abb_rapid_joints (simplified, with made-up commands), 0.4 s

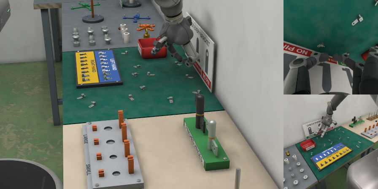R joints 26 59 25 76 -16 45 -146, 769 -50 831, 22 26 -94, -57 82 10, 9, tips 0 -17 158, 30 120 162, 0 15 161, -30 124 157. Torso joints 757. Camera 521 -1571 1446, 6 90 -43, 100 -8 -2
MoveAbsJ [25.7,58.8,24.6,76.3,-16.3,44.8,-146.0], v10, fine, tool0;
g_MoveTo 9.5;
Set_thumb [0.0,-17.4,158.3];
Set_index [30.3,119.7,161.5];
Set_middle [0.0,15.4,160.7];
Set_ring [-30.3,123.7,157.2];
Set_torso [757.1];

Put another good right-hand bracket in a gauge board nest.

MoveAbsJ [29.5,64.4,27.6,70.2,-18.5,48.9,-157.8], v100, fine, tool0;
g_MoveTo 9.6;
Set_thumb [0.0,-17.7,158.4];
Set_index [30.3,124.5,157.7];
Set_middle [0.0,14.6,160.6];
Set_ring [-30.3,124.3,156.4];
Set_torso [758.0];
